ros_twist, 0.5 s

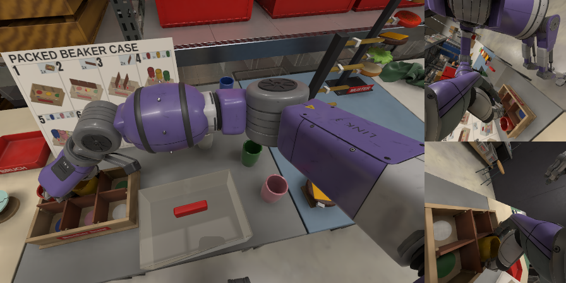R 391 268 88, 39 29 -87, -59 81 0, 46, tips 15 16 124, 24 76 125, 6 77 125, -10 43 56. L 241 375 258, 38 2 -92, 6 100 5, 13, tips 15 -33 124, 23 -60 125, 6 -61 125, -10 -40 66. Base. Head -10 54. Camera 160 -13 499, 58 -10 -81, -17 -98 0

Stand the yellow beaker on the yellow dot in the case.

right_twist: {linear: {x: -0.001, y: 0.000, z: -0.007}, angular: {x: 0.00, y: 0.00, z: 0.00}}
right_gripper: {position: 0.030}
right_thumb: {thumb_x: 0.001, thumb_y: 0.003, thumb_z: -0.001}
right_index: {index_x: 0.001, index_y: 0.001, index_z: -0.001}
right_middle: {middle_x: -0.001, middle_y: -0.001, middle_z: 0.001}
right_ring: {ring_x: 0.000, ring_y: 0.000, ring_z: 0.002}
left_twist: {linear: {x: 0.000, y: 0.000, z: 0.000}, angular: {x: 0.00, y: 0.00, z: 0.00}}
left_gripper: {position: 0.013}
left_thumb: {thumb_x: 0.000, thumb_y: 0.000, thumb_z: 0.000}
left_index: {index_x: 0.000, index_y: 0.000, index_z: 0.000}
left_middle: {middle_x: 0.000, middle_y: 0.000, middle_z: 0.000}
left_ring: {ring_x: 0.000, ring_y: 0.000, ring_z: 0.000}
cmd_vel: {linear: {x: 0.000, y: 0.000}, angular: {z: 0.000}}
head: {pan: 0.00, tilt: 0.00}
